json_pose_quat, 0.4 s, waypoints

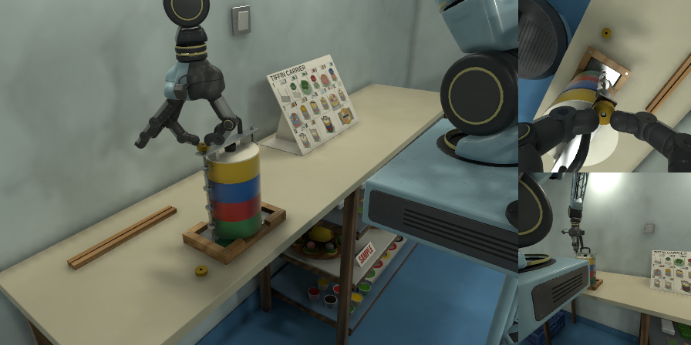R 544 236 266, -1 0 -100, 87 49 -1, 10, tips 0 -18 157, 30 124 157, 0 16 159, -30 124 158. Base. Camera -72 759 592, 59 -67 -45, -76 -64 -4
{"arm": {"position": [0.544, 0.236, 0.266], "rotation": [0.004, -0.505, -0.863, 0.002], "gripper": 0.010, "thumb": [0.000, -0.018, 0.157], "index": [0.030, 0.124, 0.157], "middle": [0.000, 0.016, 0.159], "ring": [-0.030, 0.124, 0.158]}, "base": [0.000, 0.000, 0.000]}

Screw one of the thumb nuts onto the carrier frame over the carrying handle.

{"arm": {"position": [0.543, 0.235, 0.262], "rotation": [0.003, -0.806, -0.592, 0.004], "gripper": 0.012, "thumb": [0.000, -0.018, 0.158], "index": [0.030, 0.125, 0.157], "middle": [0.000, 0.017, 0.162], "ring": [-0.030, 0.125, 0.157]}}
